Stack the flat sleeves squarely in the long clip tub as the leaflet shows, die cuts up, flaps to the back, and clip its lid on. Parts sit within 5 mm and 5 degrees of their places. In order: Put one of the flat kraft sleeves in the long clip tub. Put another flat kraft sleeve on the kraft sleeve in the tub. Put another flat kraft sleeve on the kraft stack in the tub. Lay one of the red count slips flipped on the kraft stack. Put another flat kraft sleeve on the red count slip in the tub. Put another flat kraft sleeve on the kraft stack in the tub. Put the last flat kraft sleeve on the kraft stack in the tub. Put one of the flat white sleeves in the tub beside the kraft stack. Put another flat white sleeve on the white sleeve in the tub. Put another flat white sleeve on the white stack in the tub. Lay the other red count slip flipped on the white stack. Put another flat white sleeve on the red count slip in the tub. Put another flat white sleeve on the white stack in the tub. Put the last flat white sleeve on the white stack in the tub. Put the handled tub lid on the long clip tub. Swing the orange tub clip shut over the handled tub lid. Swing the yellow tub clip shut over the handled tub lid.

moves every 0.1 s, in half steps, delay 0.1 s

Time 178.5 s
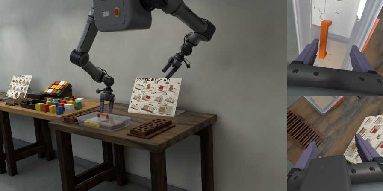C511 R530564765434574513483468593094e584497685 L424625775483596478559528575080e403527726

L544518545462500529500
L526524529467500525500
L509524514477502519500
L499518503489502510500
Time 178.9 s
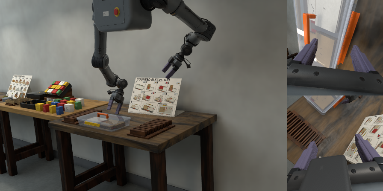C511 R530564765434574513483468593094e584496685 L434629786465581454551558564080e427533751

L497510499497500503500
hold
hold
L500498500500500500500
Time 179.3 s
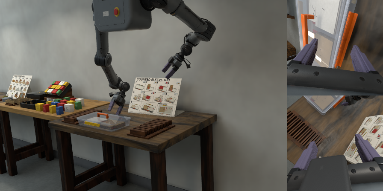C511 R530564765434574513483468593094e584496685 L433631786461577450548564560080e429531758

hold
hold
L498516494
L491528488499500503500
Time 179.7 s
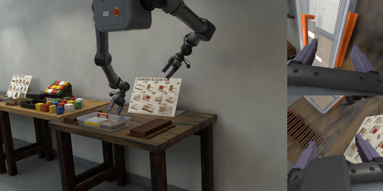C511 R530564765434574513482468593094e584496685 L433632786461577450548564560080e429531758

L485522482
L484512478
L484504480
L491498488
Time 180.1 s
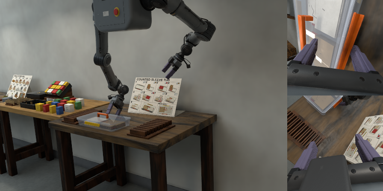C511 R530564765434574513482468593094e584496685 L430636781460576449547565560080e428531759

L500492500
L504488505
L505486507
L505484507
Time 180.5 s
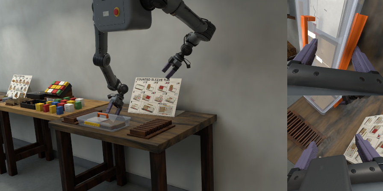C511 R530564765434574513482468593094e584496685 L430634782460576449547564560080e427531757

L507484506
L504482505
L500480500
L499480496
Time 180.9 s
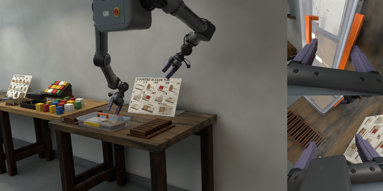C511 R530564765434574513482468593094e584496685 L431630783460576449547564560080e428532755

L495484491
L491490488
L489494487
L490498491
